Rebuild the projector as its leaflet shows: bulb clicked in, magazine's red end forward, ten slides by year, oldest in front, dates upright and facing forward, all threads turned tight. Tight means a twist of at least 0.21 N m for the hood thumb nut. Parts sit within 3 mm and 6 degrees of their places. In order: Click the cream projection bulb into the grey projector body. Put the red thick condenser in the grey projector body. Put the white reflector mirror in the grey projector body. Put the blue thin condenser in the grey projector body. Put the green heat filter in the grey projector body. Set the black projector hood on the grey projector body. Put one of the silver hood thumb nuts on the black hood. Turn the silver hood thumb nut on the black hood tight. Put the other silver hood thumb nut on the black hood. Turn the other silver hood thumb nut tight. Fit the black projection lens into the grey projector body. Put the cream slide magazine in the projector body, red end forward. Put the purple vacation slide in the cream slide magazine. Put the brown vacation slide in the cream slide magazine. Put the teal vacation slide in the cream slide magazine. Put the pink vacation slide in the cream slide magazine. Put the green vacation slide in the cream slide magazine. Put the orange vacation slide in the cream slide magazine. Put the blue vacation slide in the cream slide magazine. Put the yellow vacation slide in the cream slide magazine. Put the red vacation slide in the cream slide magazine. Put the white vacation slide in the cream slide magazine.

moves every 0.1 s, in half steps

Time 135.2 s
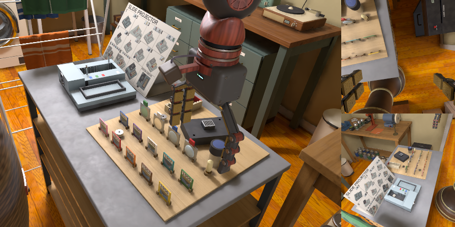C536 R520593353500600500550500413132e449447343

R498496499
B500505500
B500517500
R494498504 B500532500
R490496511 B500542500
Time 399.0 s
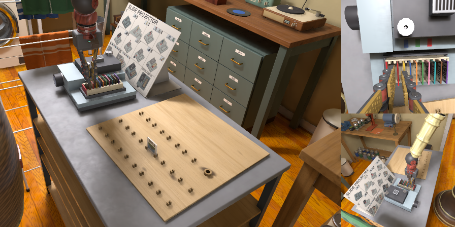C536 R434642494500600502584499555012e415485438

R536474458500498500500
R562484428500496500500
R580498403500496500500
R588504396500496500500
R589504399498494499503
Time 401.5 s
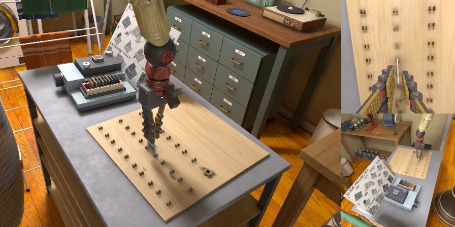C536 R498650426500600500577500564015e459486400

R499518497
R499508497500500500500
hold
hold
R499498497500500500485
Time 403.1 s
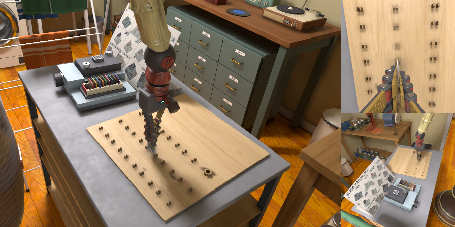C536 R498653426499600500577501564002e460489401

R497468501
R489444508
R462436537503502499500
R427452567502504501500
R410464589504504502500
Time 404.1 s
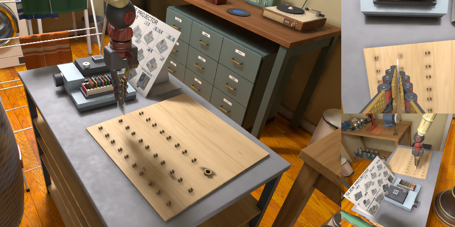C536 R466636458500600504580498560002e435474415

R405470594505504504500
R407470595506504505500
R408472593505504507500
R412472589505504507500
R422478578504504506500
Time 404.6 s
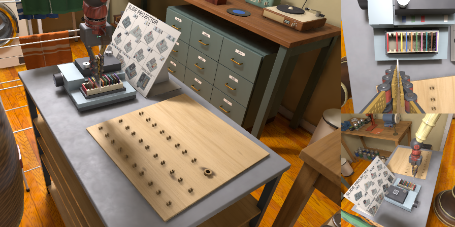C536 R442629482496600507582499557002e419472425

R435488564504504506500
R457512542
R479532521
R493536505
R500524500
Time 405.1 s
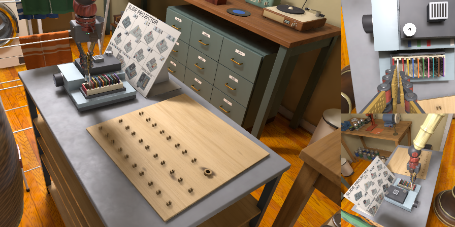C536 R432632492494599508583500555002e415477431

hold
hold
R497496496
hold
hold
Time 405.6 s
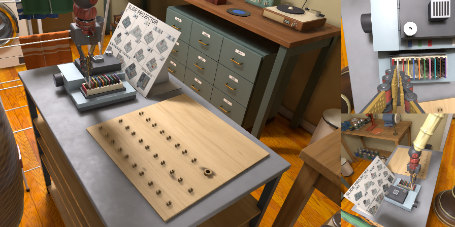C536 R432635492494599509583500555002e415478432

hold
R500498496
R497500496503500499500
R497504496
R497506496
R500508496
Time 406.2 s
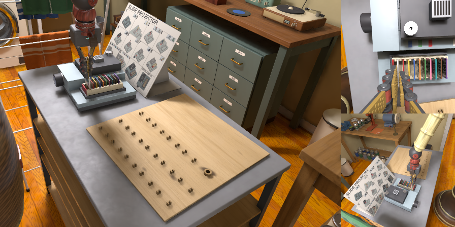C536 R432636492494599510583499555002e415478432

R503506495
R503504495500502500500
R499502497498502499500
R496504500495500497500
R495506502494500495500
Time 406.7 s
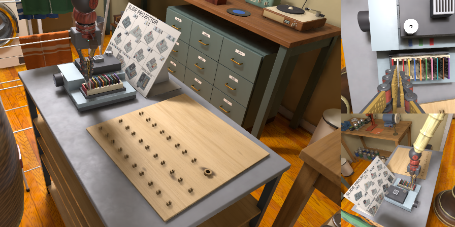C536 R432638492495600508584500555002e415480433

R495506502494500495500
R495506502494500495500
R497506501494500495500
R497508501494500495500
R498508499
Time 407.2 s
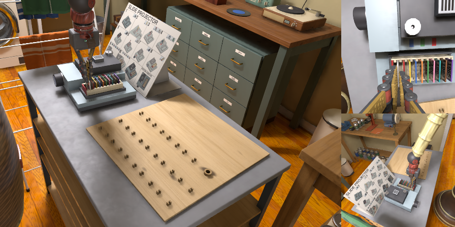C536 R431641493500600502584499555002e413483437

R498506499498500499500
R499502497
hold
hold
R499496497500500500510
R499498497500500500506
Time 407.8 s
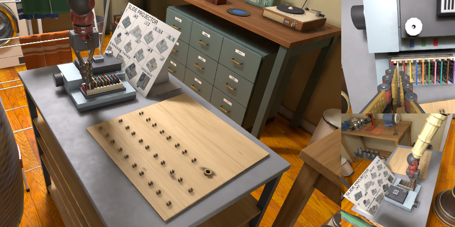C536 R431643493500600501584499555002e413484438

hold
hold
hold
Re507498517
Re507498517
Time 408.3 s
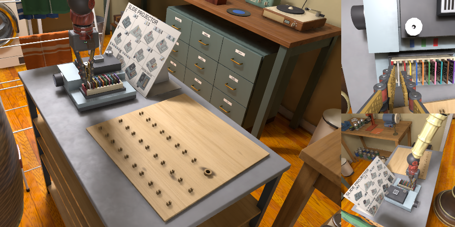C536 R431643493500600501584499555012e413484439

hold
R499494497
R498476495
R498452495
R498420490
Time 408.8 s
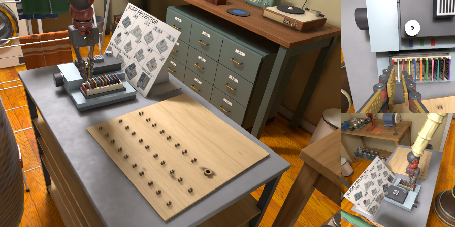C536 R431639493500600501584499555012e413480437

R495400482
R494394477
R491404473500500500540
R492420476499500502540
R494434479497500501540
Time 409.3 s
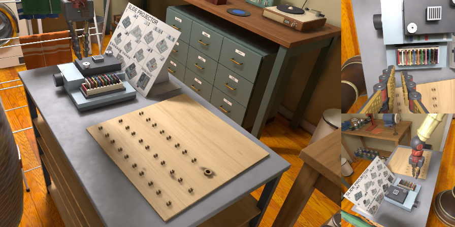C536 R430613487500600502584499555012e409463424

R496452485497500501540
R496466489500500500540
R497480492500500500540
R498490495500500500540
R500496496497500501540
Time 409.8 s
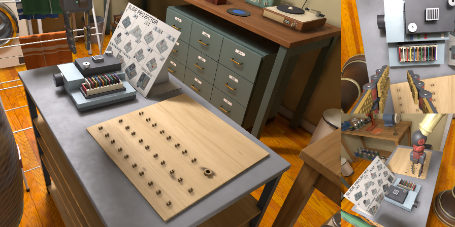C536 R429608485500600502584499555041e407458420

R499498497500500500540
R499496497500500500540
R498496495500500500540
R499496497500500500537
hold
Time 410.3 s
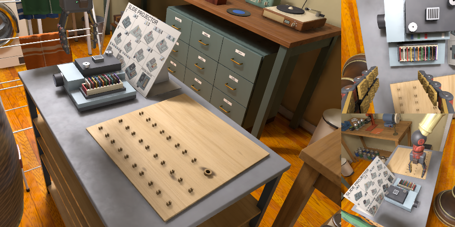C536 R429608485500600501584500555086e407458420

hold
hold
hold
hold
hold
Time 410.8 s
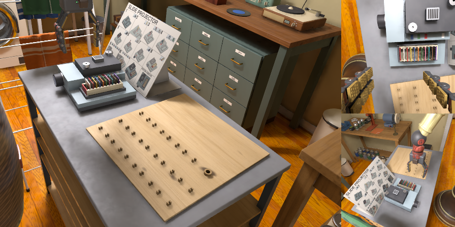C536 R429608485500600501584500555100e407458420

hold
hold
hold
hold
hold
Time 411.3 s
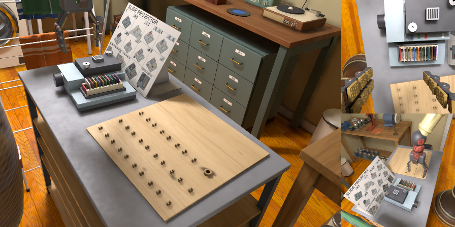C536 R429608485500600501584500555100e407458420

done
